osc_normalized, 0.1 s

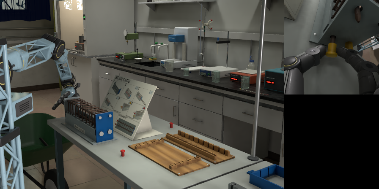R 737 -88 50, -73 -41 -54, -66 63 42, 19, tips 0 -24 176, 30 116 164, 0 19 179, -30 115 165. Base. Camera -1214 -828 621, 96 16 -23, 16 -99 0

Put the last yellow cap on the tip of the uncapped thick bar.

[-0.003, -0.003, 0.000, 0.012, 0.002, 0.003, 0.95, 0.000, 0.000, 0.000, 0.000, 0.007, -0.006, 0.000, 0.000, 0.000, 0.000, 0.000, 0.000, 0.000, 0.000, 0.000]
